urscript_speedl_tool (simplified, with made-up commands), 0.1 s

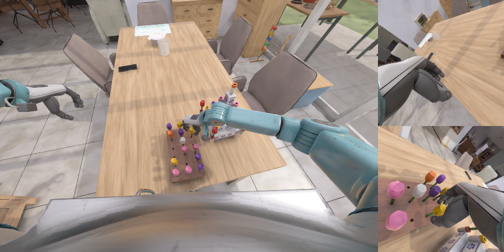R 12 556 328, 0 100 0, -82 0 57, 37, tips 15 21 124, 21 73 125, 4 73 125. L -414 352 292, 0 100 0, -7 0 -100, 41, tips 15 -19 124, 21 -75 126, 4 -75 125. Base. Head -2 57. Camera 671, 0 84 54, 100 0 0

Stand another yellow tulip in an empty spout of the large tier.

right: speedl(in_tool([0.000, 0.000, 0.000, 0.00, 0.00, 0.00]), a=5)
right: rq_move(183)
right: set_thumb([0.009, 0.092, 0.010])
right: set_index([0.000, -0.087, 0.000])
right: set_middle([-0.001, -0.101, 0.008])
left: speedl(in_tool([0.000, 0.000, 0.000, 0.00, 0.00, 0.00]), a=5)
left: rq_move(144)
left: set_thumb([0.000, 0.000, 0.000])
left: set_index([0.000, 0.000, 0.000])
left: set_middle([0.000, 0.000, 0.000])
set_base([0.000, 0.000, 0.00])
set_head([0.00, 0.00])
